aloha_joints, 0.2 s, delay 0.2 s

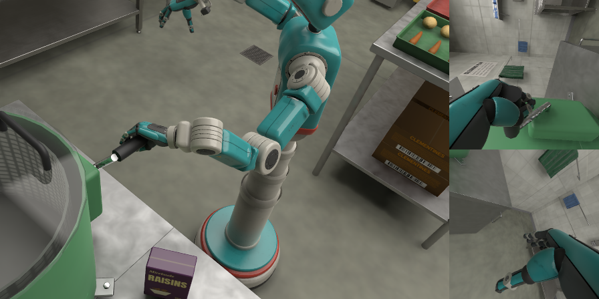R joints 113 8 -72 79 -111 101 -113, 385 33 1159, 0 0 -100, 100 0 0, 63, tips 10 -8 81, 14 69 82, 3 70 83, -8 70 80, -19 69 68. L joints 47 50 20 76 62 -73 -62, 419 415 1099, 61 27 -75, -75 52 -42, 0, tips 10 -30 79, 15 -32 82, 2 -32 81, -8 -34 79, -18 -46 72. Torso joints 384. Camera 310 947 1698, -10 -69 -72, -98 -5 18
[0.816, 0.872, 0.348, 1.331, 1.090, -1.278, -1.079, 0.00, 0.010, -0.030, 0.079, 0.015, -0.032, 0.082, 0.002, -0.032, 0.081, -0.008, -0.034, 0.079, -0.018, -0.046, 0.072, 1.976, 0.135, -1.261, 1.387, -1.930, 1.762, -1.973, 1.00, 0.010, -0.008, 0.081, 0.014, 0.069, 0.082, 0.003, 0.070, 0.083, -0.008, 0.070, 0.080, -0.019, 0.069, 0.068, 0.384]

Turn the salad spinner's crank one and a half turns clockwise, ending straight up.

[1.105, 0.719, 0.063, 1.144, 0.914, -1.147, -1.021, 0.00, 0.015, -0.041, 0.074, 0.013, -0.023, 0.077, 0.003, -0.030, 0.080, -0.008, -0.032, 0.078, -0.019, -0.044, 0.072, 1.975, 0.135, -1.262, 1.381, -1.931, 1.758, -1.978, 1.00, 0.010, -0.008, 0.081, 0.014, 0.069, 0.082, 0.003, 0.070, 0.083, -0.008, 0.070, 0.080, -0.019, 0.069, 0.068, 0.384]
